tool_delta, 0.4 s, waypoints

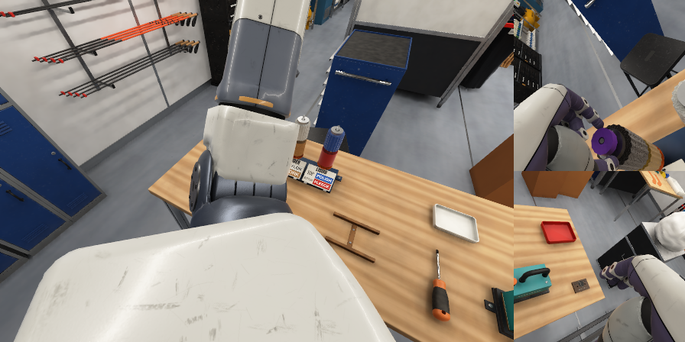R 576 193 -100, 0 100 0, 98 0 19, 96, tips 15 -12 123, 21 106 124, 4 106 125, -13 107 122, -28 104 102. L 59 412 664, 0 100 -1, -45 -1 -89, 22, tips 15 -21 125, 15 -73 126, 7 -44 74, -10 -40 66, -21 -39 60. Base. Head 79 49. Camera 648, 0 76 65, 100 0 0

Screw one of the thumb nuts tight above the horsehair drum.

R500500500 L500499499500500508491t500494500i500507500m500500500r500500500l500500500 B500500500 E499500
